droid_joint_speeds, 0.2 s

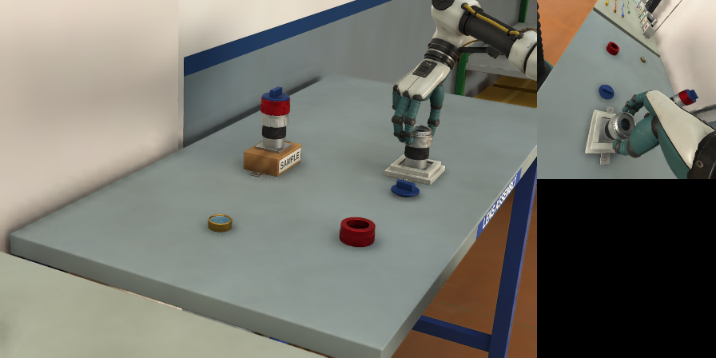R joints 50 32 51 59 -101 -81, 541 -421 82, 0 0 -100, 34 94 0, 55, tips 15 12 125, 24 82 126, 6 82 125, -10 40 66, -22 40 59. Torso joints 386. Base. Camera 53 1069 575, 44 -82 -36, -87 -49 4

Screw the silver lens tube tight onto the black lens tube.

[0.27, -0.07, -0.45, -0.15, -0.12, -0.46, 0.57, 0.003, 0.048, -0.007, -0.002, -0.017, -0.002, 0.000, -0.019, -0.005, 0.000, 0.000, 0.000, 0.002, 0.000, -0.005, 0.000, 0.000, 0.000, 0.00]
